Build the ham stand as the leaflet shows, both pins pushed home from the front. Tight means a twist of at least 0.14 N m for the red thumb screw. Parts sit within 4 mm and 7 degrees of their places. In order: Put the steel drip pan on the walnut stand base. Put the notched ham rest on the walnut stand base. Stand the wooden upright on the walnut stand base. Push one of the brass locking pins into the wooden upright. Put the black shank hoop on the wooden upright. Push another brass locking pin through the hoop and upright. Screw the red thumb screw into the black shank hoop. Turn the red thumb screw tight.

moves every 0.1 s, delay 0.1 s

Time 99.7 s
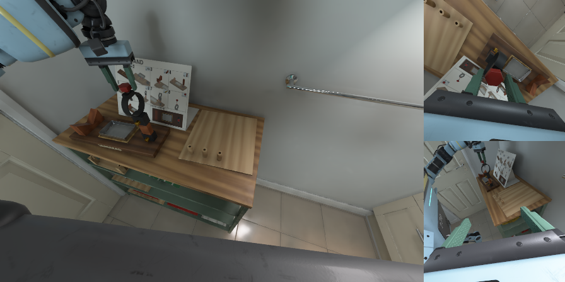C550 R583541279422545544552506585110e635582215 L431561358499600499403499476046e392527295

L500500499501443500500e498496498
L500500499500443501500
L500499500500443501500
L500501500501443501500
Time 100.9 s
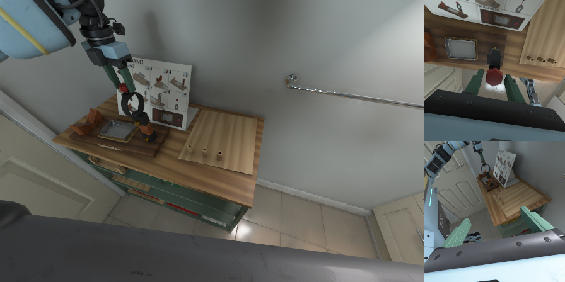C550 R583541279422545544552506585110e635582215 L431561358501600499599499483046e391525294

L500500500500443500500e500496500
L500500501501443501500
L500500500501443501500
L500501500500443501500
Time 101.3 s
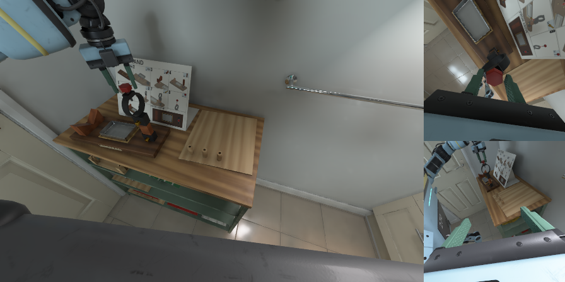C550 R583541279422544544552506585110e635582215 L431562358501600500583499556046e391524294

Re501500500 L500499500500442500500e501495499
L500500500501443500500
L500500500501447501460
L500499500500467501460
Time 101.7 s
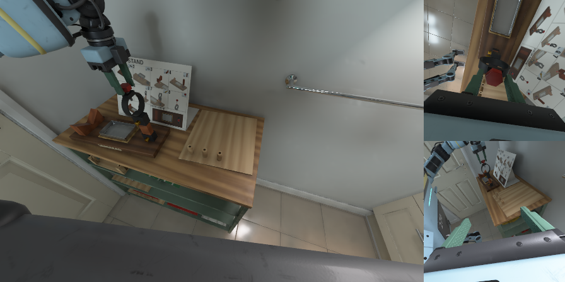C550 R583541279422545544552506585110e635582215 L431562358500600501501499600046e391523294

L500500500499489500460
L500500500500498500500
L500500500500504500500
L500500500500525500500
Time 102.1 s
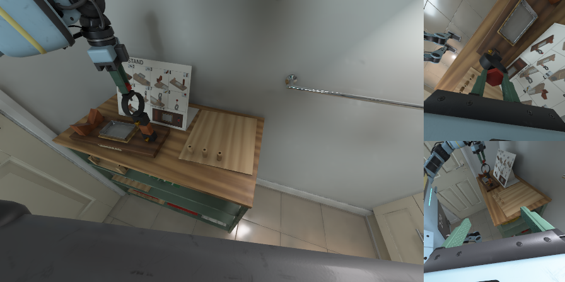C550 R583541279422545544552506585110e635582215 L431561358500600500482500598031e391522294

L500500500499546499500
L500500500499555499500
L500500500499557499500e500500499
L500500499499558499500
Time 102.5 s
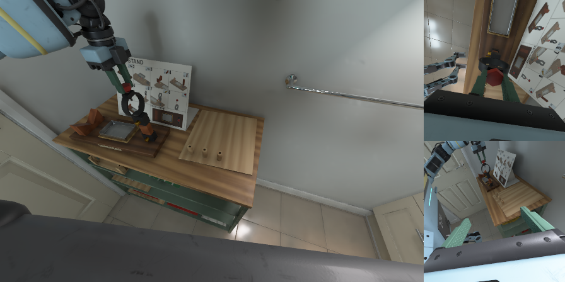C550 R583541279422545544552506585110e635582215 L431561358500600500548500588031e391523294

L501500499499558499500
L500500499499557499500
L500500499499557499500
L500500499499558499500
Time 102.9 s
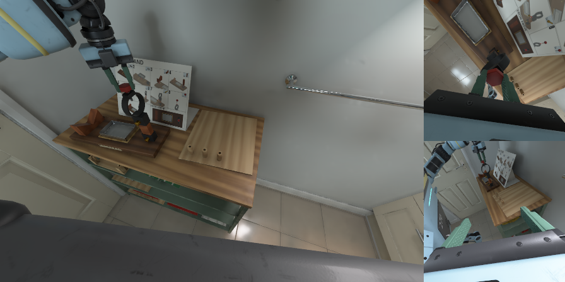C550 R583541279422545544552507585110e635582215 L431562358501600500598499520031e391525294

L500500499499558499500
L500500499498557499500e502499502
L500500499498557499500
L500500499498557499500
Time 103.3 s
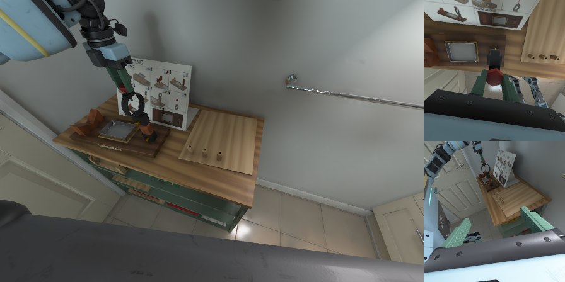C550 R583541279422545544552507585110e635582215 L431561358501600500584499446031e391525294

L500500499498558499500
L500500499498558499500
L500500499498557500500
L500501499498557500500e502498501
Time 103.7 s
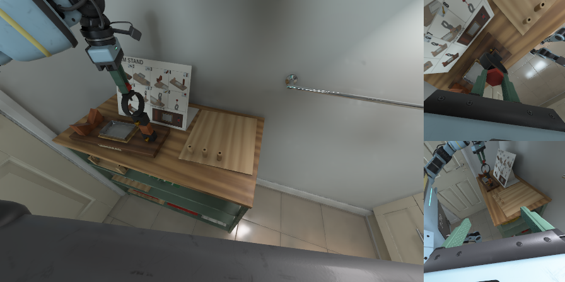C550 R583541279422545544552506585110e635582215 L431561358500600500502500400031e392527295

L500501499498558500500
L499500499498558500500
L499501499498557500500
L499501499498557500500
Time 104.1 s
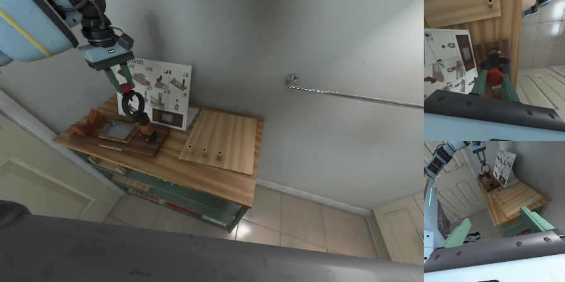C550 R583541279422545544552507585110e635582215 L431562358500600500424500435031e391527295

L499501499498557501500
L499500500499557501500
L500500500499554500500
L500500500499533500500
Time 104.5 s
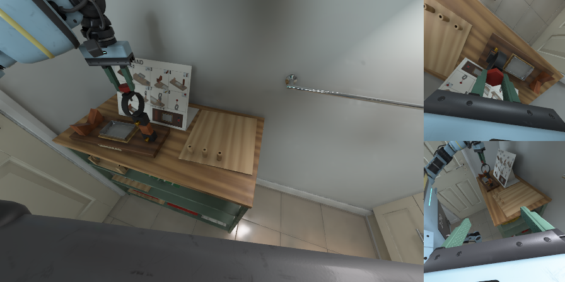C550 R583541279422545544552507585110e635582215 L431562358500600500400500505031e392528295

L500500500500511501500
L500500500500502501500
hold
hold
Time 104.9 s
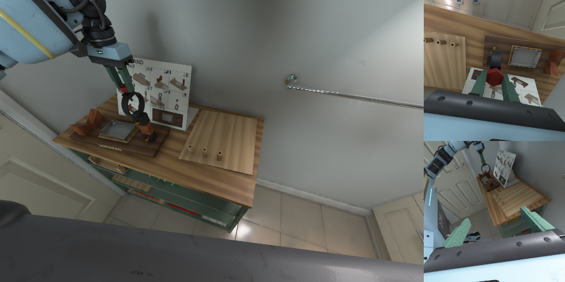C550 R583541279422545544552506585110e635582215 L431562358500600500406500534031e392528295

L499500499500500500514
hold
L500500500
hold
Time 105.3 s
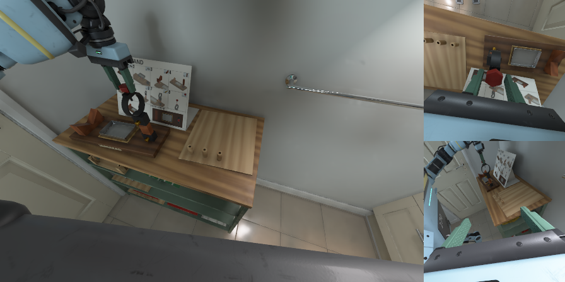C550 R583541279422545544552506585110e635582215 L431562358500600500406500534045e391528295

L500500500500496501500
L500500500500476501500e501496500
L500500500500454501500
L500500500500445501500
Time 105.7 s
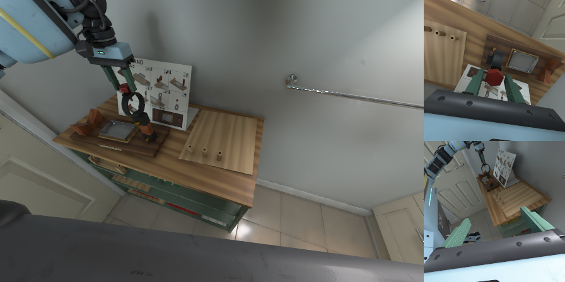C550 R583541279422544544552506585110e635582215 L431562358499600499400499509045e392528295

L500500500501443501500
L500500500501443501500
L500500500501443500500e499496499
L500500500501443500500
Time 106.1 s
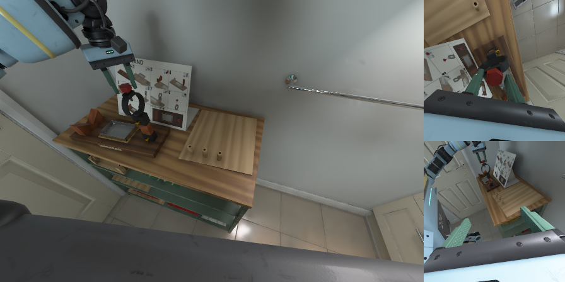C550 R583541279422545544552507585110e635582215 L431562358499600499428498430045e392528296

L500499499501442501500
L500500500500442501500
L500501500500443500500
L500501500501443500500
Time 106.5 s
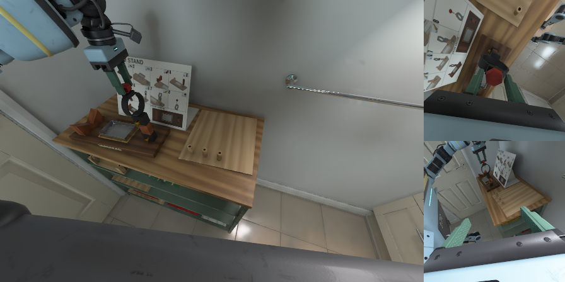C550 R583541279422545544552506585110e635582215 L431561358500600498508498400045e392526295

L500500500501443501500e499495499
L500500500500443501500
L501499500500443501500
L500500500501443501500
